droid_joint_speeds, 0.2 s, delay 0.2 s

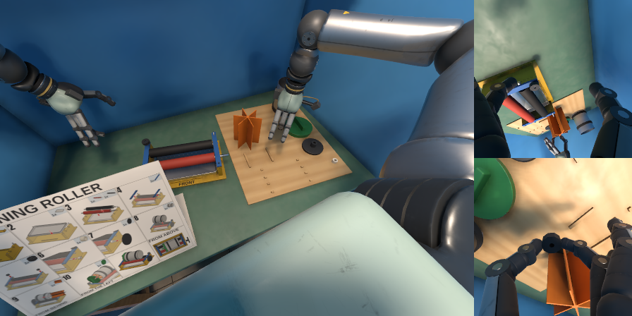R joints 123 66 -124 104 -81 12 -6, 492 -417 952, 3 3 -100, -67 74 0, 22, tips 0 -23 144, 23 78 145, 0 17 146, -23 86 142. L joints 104 20 -109 44 -70 37 -93, 738 162 1015, 13 -41 -91, 80 -50 34, 101, tips 0 61 145, 23 -103 129, 0 -58 147, -23 -103 129. Torso joints 697. Base. Head -27 54. Camera 121 -35 1415, 53 -27 -81, -45 -89 0

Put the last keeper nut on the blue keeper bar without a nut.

[0.30, -0.27, 0.16, 0.51, 0.18, -0.30, -0.14, 0.95, 0.000, 0.000, 0.000, 0.000, 0.000, 0.000, 0.000, 0.000, 0.000, 0.000, 0.000, 0.000, 0.12, -0.17, -0.18, 0.29, -0.02, -0.10, 1.99, 0.40, 0.000, -0.022, 0.001, 0.000, 0.000, 0.000, 0.000, 0.034, 0.000, 0.000, 0.000, 0.000, 0.005, 0.000, 0.000, 0.00, 0.00, 0.00]
